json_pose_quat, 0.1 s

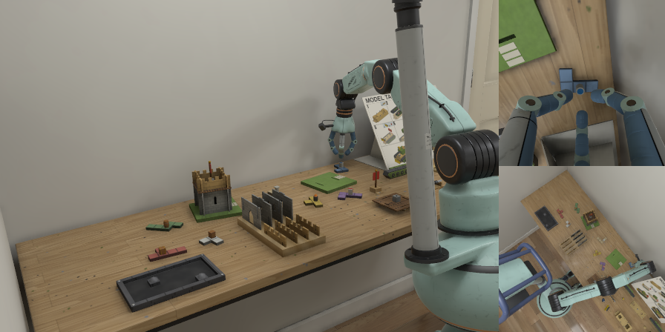R 647 -164 69, 9 0 -100, 76 -65 7, 30, tips 0 -23 147, 20 12 146, -20 12 146. Base. Camera -744 939 607, 85 -43 -31, -46 -88 -5
{"arm": {"position": [0.647, -0.164, 0.069], "rotation": [0.020, 0.907, 0.418, 0.042], "gripper": 0.030, "thumb": [0.000, -0.023, 0.147], "index": [0.020, 0.012, 0.146], "middle": [-0.020, 0.012, 0.146]}, "base": [0.000, 0.000, 0.000]}

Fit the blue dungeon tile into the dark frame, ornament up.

{"arm": {"gripper": 0.031}}
